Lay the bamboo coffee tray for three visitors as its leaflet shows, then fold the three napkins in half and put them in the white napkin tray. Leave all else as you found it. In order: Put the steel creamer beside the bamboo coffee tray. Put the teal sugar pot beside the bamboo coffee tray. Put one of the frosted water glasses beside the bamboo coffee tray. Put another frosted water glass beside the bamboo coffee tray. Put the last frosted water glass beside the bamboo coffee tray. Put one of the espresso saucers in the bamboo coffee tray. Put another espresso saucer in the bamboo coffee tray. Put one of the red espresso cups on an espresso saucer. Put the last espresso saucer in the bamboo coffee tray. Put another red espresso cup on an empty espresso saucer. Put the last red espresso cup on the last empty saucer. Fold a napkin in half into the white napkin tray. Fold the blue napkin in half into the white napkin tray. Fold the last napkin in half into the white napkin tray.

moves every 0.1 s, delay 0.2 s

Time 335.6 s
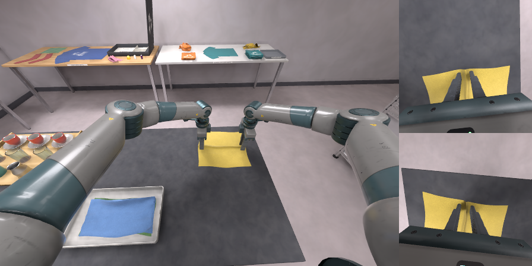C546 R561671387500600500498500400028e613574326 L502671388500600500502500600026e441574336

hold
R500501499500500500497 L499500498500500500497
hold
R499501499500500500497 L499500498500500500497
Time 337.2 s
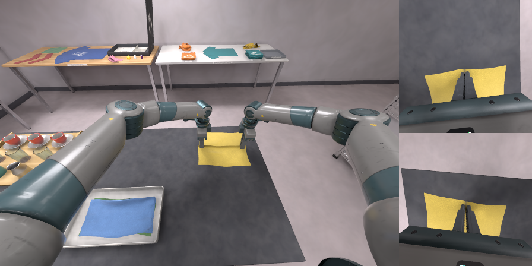C546 R561671387500600500498500400006e614574326 L502671388500600500502500600002e441574336

hold
L499500499500500500500
R500501499500500500508
hold
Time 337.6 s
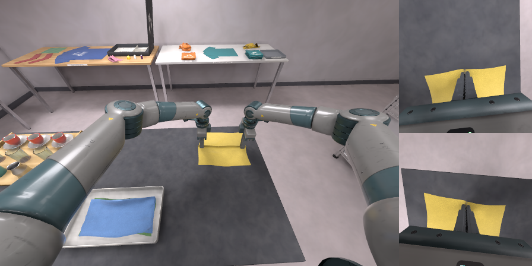C546 R561671387500600500498500400002e614574326 L502671388500600500502500600002e441574336

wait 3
R499498499500500500505 L499498498500500500505
R499496499 L499495498
R499492499 L499491499
R499487499 L499487499
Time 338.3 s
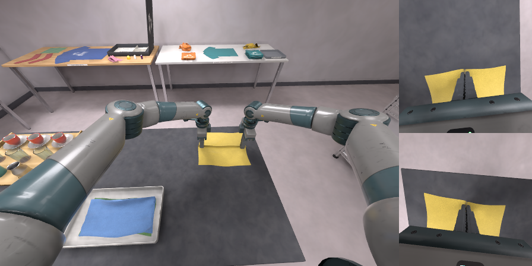C546 R561671387500600500498500400002e614574326 L502671388500600500502500600002e441574336

R499482499 L499483499
R499479498 L499480498
R500477499 L499477498
R500475499 L499475499
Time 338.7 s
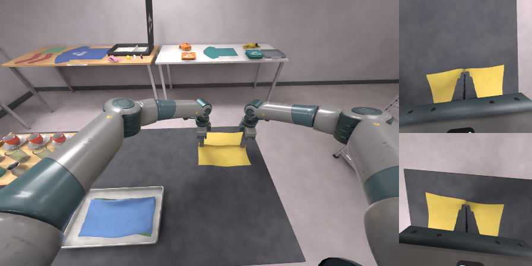C546 R561668387500600500498500400002e614572325 L502668388500600500502500600002e440572336

R500472499 L499472499
R499469499 L498470499
R499467499 L498468498
R499467498 L499467498
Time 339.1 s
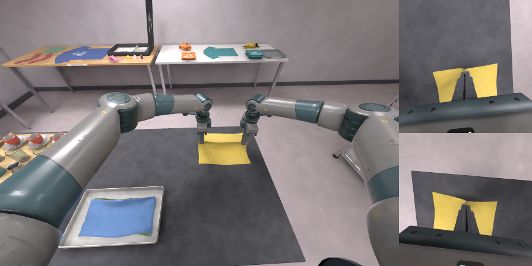C546 R562661387500600500498500400002e616569325 L502661388500600500502500600002e438567337

R499467498 L499467498
R499467498 L499467499
R499467499 L499467499
R499467499e498482503 L499467499
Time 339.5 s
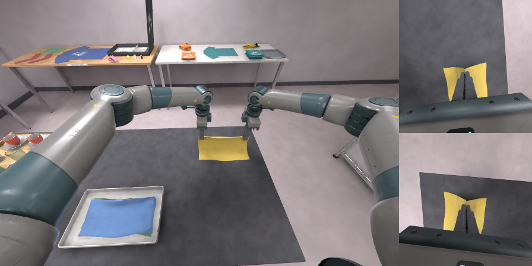C546 R561651387500600500498500400002e617564325 L502651388500600500502500600002e436562337

R499467499 L499467498
R499467499 L499467498
R499468498 L499468498
R499469499 L499470499
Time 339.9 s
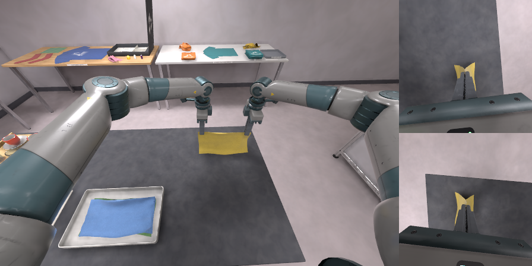C546 R561641387500600500498500400002e618559325 L502641388500600500502500600002e435556337

R499472499 L499472499
R499474499 L499475499
R499478498 L499478498
R499480498 L499480498
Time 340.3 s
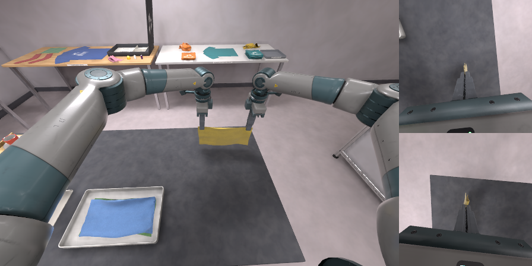C546 R561632387500600500498500400002e619554324 L502632388500600500502500600002e434550337

R499484499 L499484498
R499487499 L499487498
R499492499
hold
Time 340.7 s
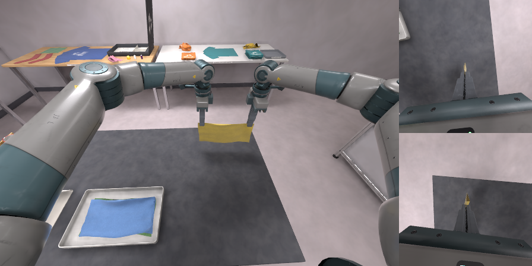C546 R561626387500600500498500400002e619551324 L502626388500600500502500600002e434547337

hold
L499498499
hold
hold
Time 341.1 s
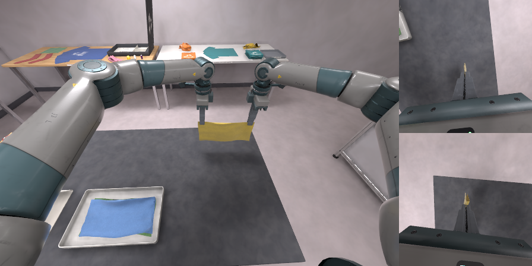C546 R561624387500600500498500400002e619551324 L502624388500600500502500600002e434546337

hold
hold
hold
B497501500
B488505500
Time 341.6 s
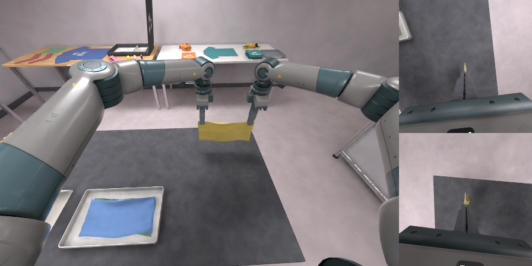C546 R561624387500600500498500400002e619551324 L502624388500600500502500600002e434546337

B475511500
B462517499
B451521499
R498495495 B444524499
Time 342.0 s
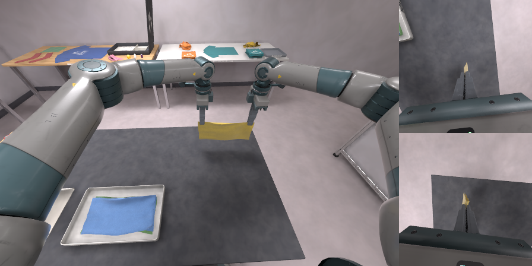C546 R561625386500600499498499400002e618550322 L502625387500600499502501600002e432545335

B441525499
B442525499
B447523499
B454520500
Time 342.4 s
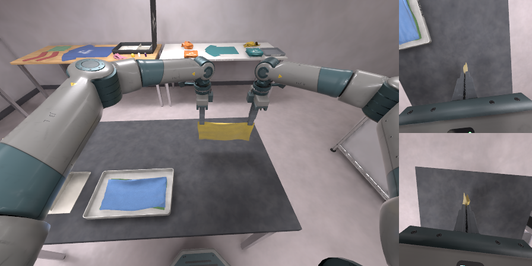C546 R561624387500600500498500400002e620550324 L502624388500600500502500600002e433546338

B465516500
B477510500
B490505499
L500501502
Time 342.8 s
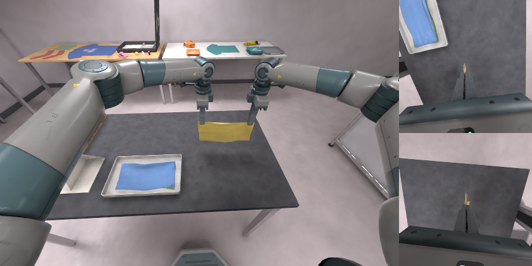C545 R562624388500600500498500400002e619551326 L502624389500600500502500600002e435546339

hold
hold
hold
hold
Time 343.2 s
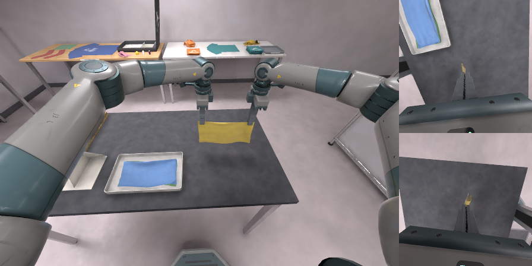C546 R561625387500600500498500400002e619551324 L502625389500600500502500600002e434546337

hold
hold
hold
hold
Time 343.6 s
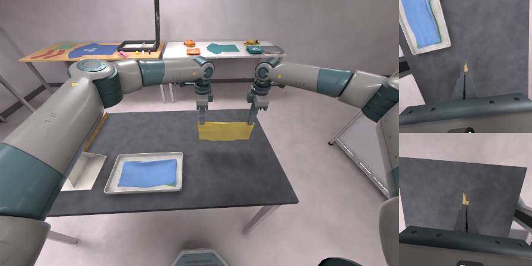C546 R561624387500600500498500400002e619551324 L502624388500600500502500600002e434546338

hold
hold
hold
hold
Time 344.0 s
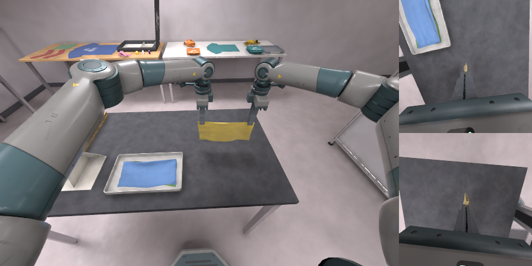C546 R561624387500600500498500400002e619551324 L502624388500600500502500600002e434546337

hold
hold
hold
hold
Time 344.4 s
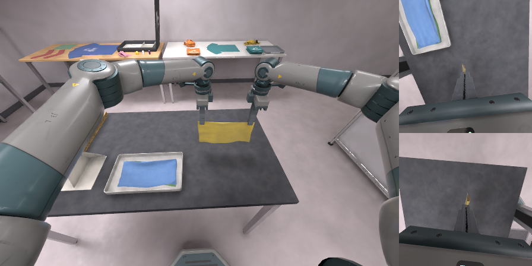C546 R561624387500600500498500400002e619551324 L502624388500600500502500600002e434546337

hold
hold
hold
R493499495 L493499495
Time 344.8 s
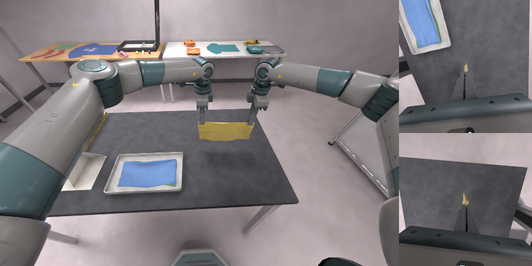C546 R561624387500600500498500400002e619551324 L502624388500600500502500600002e434546337

R486499491 L486499490
R476499485 L475499484
R467498481500499500500 L467499479500499500500
R460498476 L460499475
